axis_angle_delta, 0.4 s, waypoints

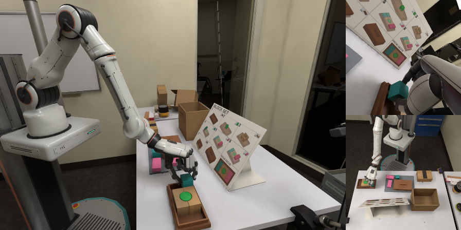R 683 69 814, 31 -17 -94, 89 39 22, 23, tips 22 36 176, 22 97 177, 9 64 89, -14 60 80, -31 59 72. Camera 836 -483 1295, -32 89 -34, 94 33 -4

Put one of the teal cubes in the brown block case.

position: 0.0 0.0 -1.0; rotation: 0.06 -0.90 -0.44 0.1; gripper: 0.8; thumb: 0.1 1.6 -0.4; index: 0.2 -1.6 -0.4; middle: 0.0 -0.1 0.1; ring: 0.0 0.0 0.0; little: 0.1 0.0 0.0
